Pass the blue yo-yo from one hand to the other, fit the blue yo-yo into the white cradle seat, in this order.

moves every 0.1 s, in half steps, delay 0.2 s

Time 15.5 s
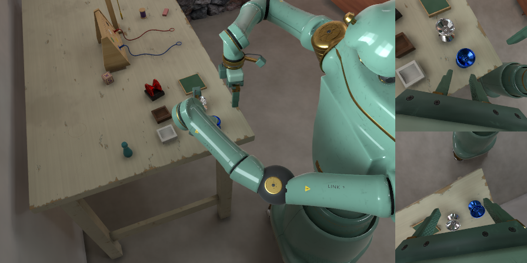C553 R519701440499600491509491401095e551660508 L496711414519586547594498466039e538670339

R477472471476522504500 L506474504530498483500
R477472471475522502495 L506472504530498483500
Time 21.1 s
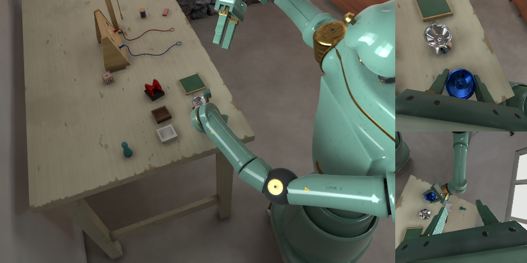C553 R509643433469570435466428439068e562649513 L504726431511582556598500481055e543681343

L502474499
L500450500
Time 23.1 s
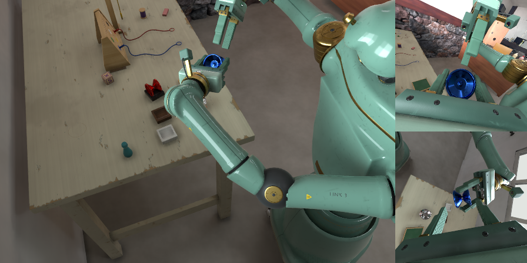C553 R509643433469570435466428439068e562649513 L507650428539520590592487463055e536665334

hold
R502498499
R504498498
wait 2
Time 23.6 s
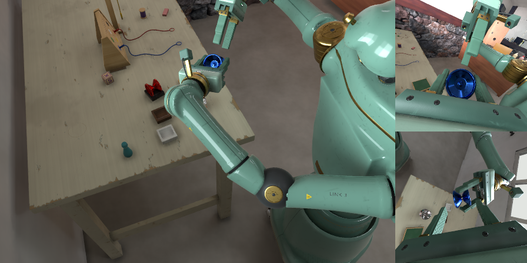C553 R509643433469570435466428439068e562649513 L507650428539520590592487463055e536665334

hold
R495506489500502500500
R491514478
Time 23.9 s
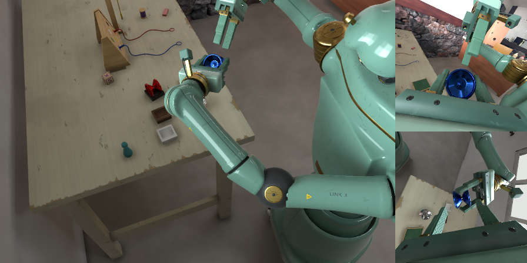C553 R510643433469570435466428439068e562649513 L507650428539520590592487463055e536665334

R487526469
R485534465
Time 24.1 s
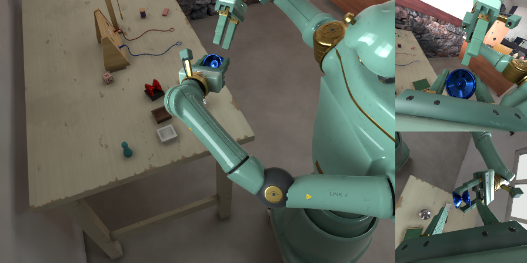C553 R509644432469570436465428439068e561649513 L507650429539520590592487463055e536665334

R487532469
R490526476498500501500
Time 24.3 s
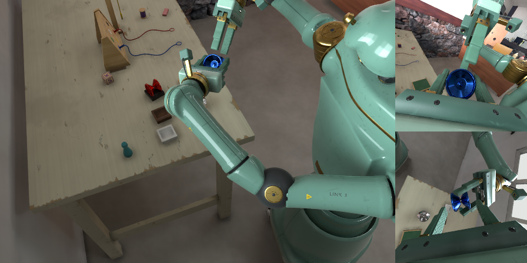C553 R507647429469570436465429439068e559650512 L507650428539520590592487463055e536665334

R495518483
R498510490
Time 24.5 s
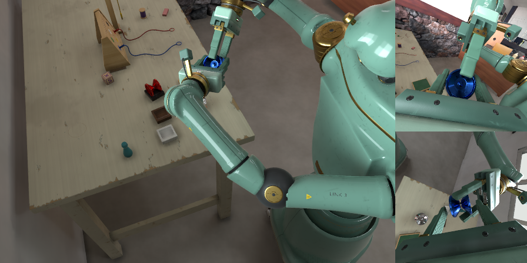C553 R505651425469570436465428439068e556653511 L507650428539520590592487463055e536665334

hold
R501500497
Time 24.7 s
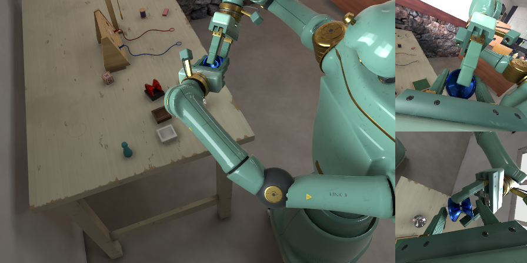C553 R505653423469569435465428440068e555653510 L507650428539520590592487463055e536665334

hold
R502498499500500500462
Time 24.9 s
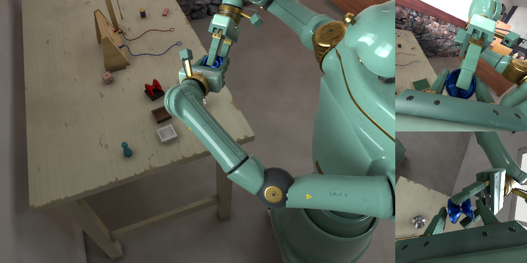C553 R505653423469569435465428440068e555653510 L507650428539520590592487463055e536665334

hold
hold
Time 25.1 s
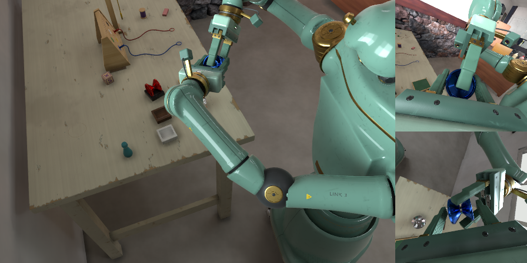C553 R505653423469569435465428440068e555653510 L507650428539520590592487463055e536665334

hold
hold
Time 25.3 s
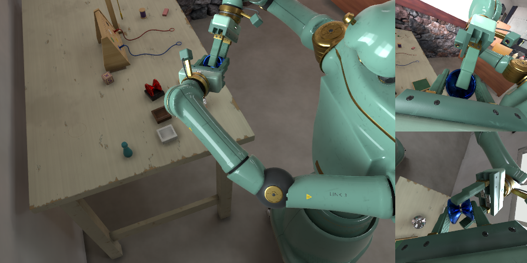C553 R505653423469569435465428440043e555653510 L507650428539520590592487463055e536665334

hold
L502498499500500500525
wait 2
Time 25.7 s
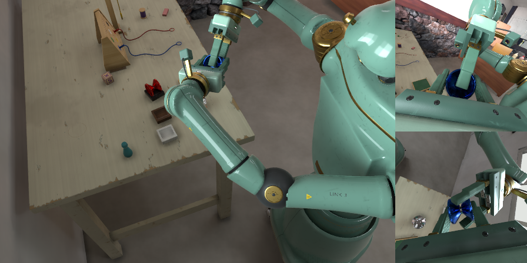C553 R505653423469569435465428440043e555653510 L507650428539520590592487463055e536665334

hold
L497498493
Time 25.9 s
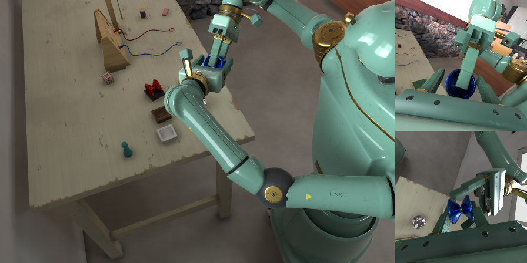C553 R505653423469569435465428440043e555653510 L507650428539520590592487463080e536665334

L491494478
R497502499502502499500 L483488455
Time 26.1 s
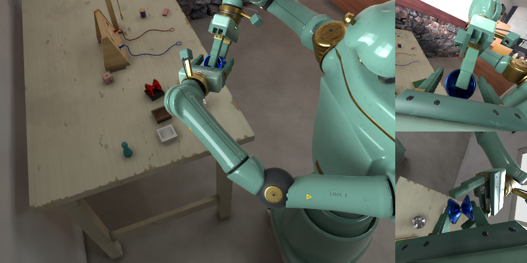C553 R505653423469569435465428440043e555653510 L507650428539520590592487463080e536665334

R493508499503502497500 L476484432
R487516499505504496500 L479482418
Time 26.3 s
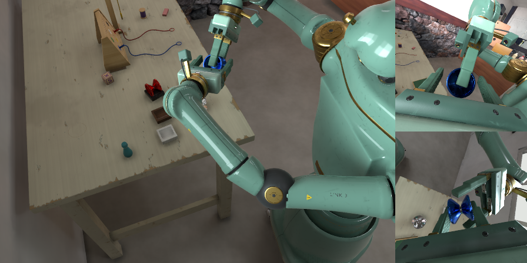C553 R505653423469569435465428440043e555653510 L506650426539520590592487463080e536665333

R478528500510510492500 L487482412
R470542500512514488500 L498484418
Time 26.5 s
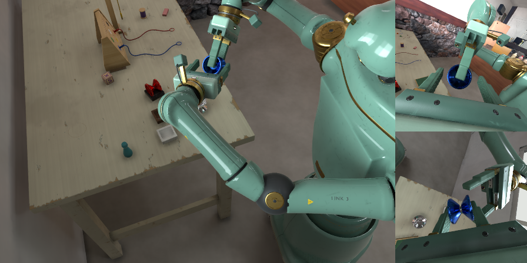C553 R504654423469570436464429439043e554654510 L503648419539520590592487463080e535664329

R460556497516516487500 L506488430
R452564500519518483500 L509490449
